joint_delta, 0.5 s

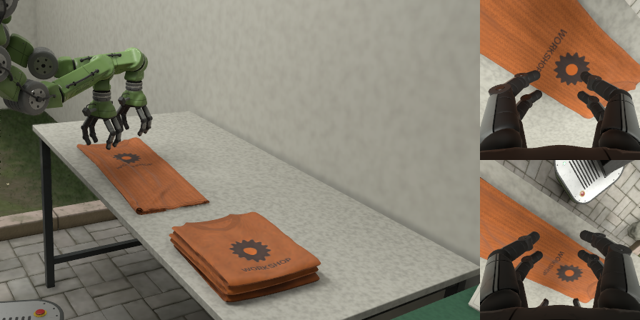R joints -46 -8 45 67 132 131 35, 368 98 136, 0 0 -100, -79 61 0, 62, tips 18 -39 146, 18 39 146, -18 39 147, -18 -39 147. L joints 7 -17 64 52 42 -122 -2, 484 246 137, 0 0 -100, -79 61 0, 62, tips 19 39 147, 18 -39 146, -18 -39 147, -18 39 146. Torso joints 840. Base. Camera 328 -1799 775, 25 91 -34, 97 -24 8

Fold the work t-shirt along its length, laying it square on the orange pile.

R502500500500501499499500t500500500i500500500m500500500r500501501 L499502499498500500501501t500500500i500500500m500499500r500500500 B500622328
